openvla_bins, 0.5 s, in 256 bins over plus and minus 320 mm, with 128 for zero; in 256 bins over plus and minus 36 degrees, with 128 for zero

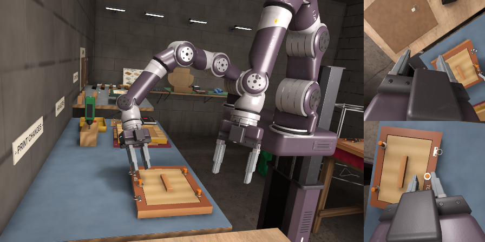R -134 149 845, 25 93 -27, -82 6 -57, 34. L 122 127 631, -22 97 2, -87 -21 45, 70. Base. Camera 1310, 10 -97 -22

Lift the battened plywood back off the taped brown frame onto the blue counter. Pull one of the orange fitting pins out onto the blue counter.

128 128 128 128 128 128 92 120 129 134 122 190 148 179 128 128 128
